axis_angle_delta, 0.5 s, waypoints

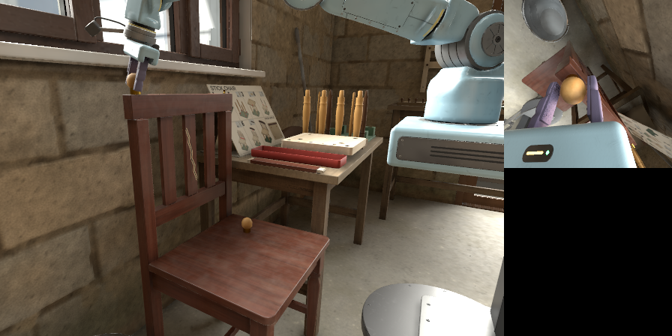R 731 385 907, 29 10 -95, 91 -35 24, 43. Camera 115 872 892, 49 -83 -25, -86 -51 1

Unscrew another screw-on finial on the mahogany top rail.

position: -1.3 -1.1 -0.4; rotation: 0.22 0.13 -0.97 50.7
